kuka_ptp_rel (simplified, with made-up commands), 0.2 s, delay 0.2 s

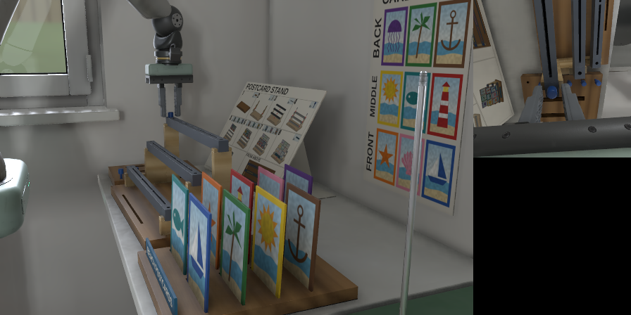R joints -10 21 15 107 -7 53 115, 483 179 205, 0 0 -100, -100 -5 0, 26. Torso joints 461. Base. Camera 226 -974 348, 35 91 -22, 93 -35 0

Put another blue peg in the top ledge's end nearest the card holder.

PTP_REL {A1 -0.70, A2 0.00, A3 0.11, A4 -2.18, A5 0.13, A6 2.21, A7 0.51}
